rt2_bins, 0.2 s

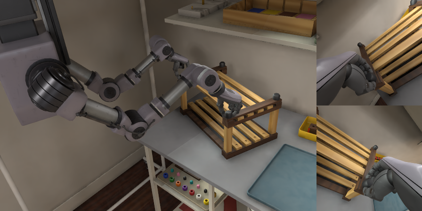R 650 -204 230, 0 1 -100, 99 -14 -1, 22, tips 14 29 124, 22 66 125, 5 65 125, -12 41 58, -27 39 54. L 654 192 229, 1 0 -100, -100 0 -1, 22, tips 15 -29 124, 22 -66 125, 5 -65 125, -12 -41 58, -27 -38 54. Base. Camera 48 -1013 924, 30 79 -54, 90 -41 -11

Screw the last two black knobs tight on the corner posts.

0 129 128 128 128 128 44 237 128 128 128 128 128 128 128 128 128 128 128 128 128 128 127 128 128 128 129 127 43 237 128 128 128 128 128 128 128 128 128 128 128 128 128 128 127 128 128 128
